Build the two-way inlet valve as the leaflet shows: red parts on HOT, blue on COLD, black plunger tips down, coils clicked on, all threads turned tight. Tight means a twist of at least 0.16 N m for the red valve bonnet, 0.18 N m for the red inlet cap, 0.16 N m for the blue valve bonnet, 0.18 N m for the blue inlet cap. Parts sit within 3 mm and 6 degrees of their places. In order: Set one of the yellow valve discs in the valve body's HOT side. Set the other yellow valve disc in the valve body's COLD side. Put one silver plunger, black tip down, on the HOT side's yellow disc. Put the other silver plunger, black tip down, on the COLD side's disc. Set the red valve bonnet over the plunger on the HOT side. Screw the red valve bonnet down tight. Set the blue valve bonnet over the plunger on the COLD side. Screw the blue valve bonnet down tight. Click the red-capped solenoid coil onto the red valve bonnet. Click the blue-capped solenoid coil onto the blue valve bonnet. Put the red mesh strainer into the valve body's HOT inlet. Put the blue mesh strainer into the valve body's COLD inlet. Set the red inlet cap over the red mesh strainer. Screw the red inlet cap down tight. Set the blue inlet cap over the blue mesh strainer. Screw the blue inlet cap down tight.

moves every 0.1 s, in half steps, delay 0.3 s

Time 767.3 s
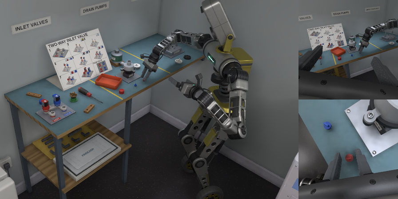C535 R509785723463590477448500586032e567734798 L553714611448507585582534547110e633761572

R500494500
R500466500
R500432500
R498410502500504498500
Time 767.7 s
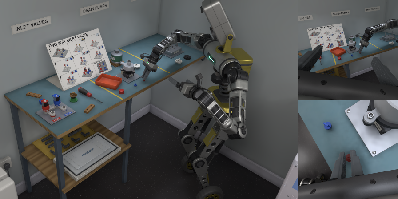C535 R509785723463590477448500586012e567734798 L553714611448507585582534547110e633761572

R496402502500510496500
R489400507499520492500e471474484
R481404514501536488500
R470416523501556484500
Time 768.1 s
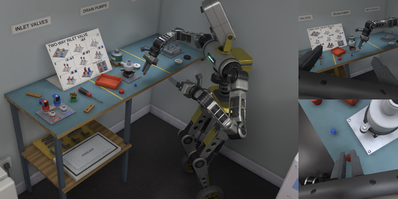C535 R509767724463590478451501587012e564730797 L553714611448507585582534547110e633761572

R462434527503570482500
R458454532503578484500e450472452
R458472532505582488500e463452465
R458486532507584491500e472442472
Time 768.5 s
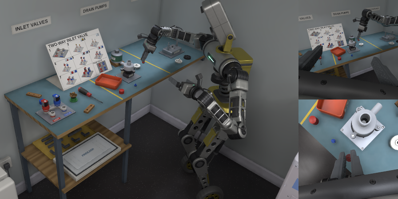C535 R503749728468594492487504599012e554725790 L553714611448507585582534547110e633761572

R456494532510584495500e475440470 Le500502502
R456500532510584501500e477442466
R458498532513584507500e479442462
R458498532515580511500e480446457
